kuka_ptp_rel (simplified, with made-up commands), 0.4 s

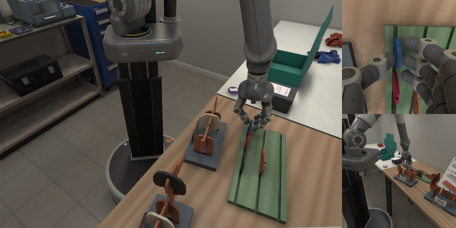R joints -53 40 3 119 -7 14 -5, 342 420 938, 8 15 -99, 49 86 17, 11, tips 0 -18 176, 30 15 178, 0 15 178, -30 15 178. Torso joints 902. Base. Camera 866 41 1465, -74 10 -66, 13 99 1

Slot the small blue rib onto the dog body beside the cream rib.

PTP_REL {A1 -0.15, A2 0.73, A3 -0.09, A4 -0.23, A5 0.13, A6 -0.58, A7 0.23}
GRIP(0.0)
SET_thumb({thumb_x 0.0, thumb_y 5.3, thumb_z 0.0})
SET_index({index_x 0.0, index_y -5.6, index_z 0.1})
SET_middle({middle_x 0.0, middle_y -6.5, middle_z 0.1})
SET_ring({ring_x 0.0, ring_y -5.6, ring_z 0.1})
